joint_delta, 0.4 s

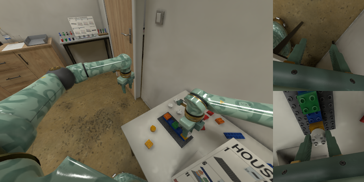R joints 94 33 -103 108 -128 107 -8, 420 -160 829, -15 -18 -97, 77 -64 0, 30. L joints 86 36 -81 77 111 -106 -36, 588 235 853, 1 0 -100, 94 -34 1, 52. Torso joints 265. Base. Camera 173 26 1302, 66 23 -71, 32 -95 0

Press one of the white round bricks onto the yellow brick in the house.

R491497497491497494502470 L500499500498500500499500 B500500500
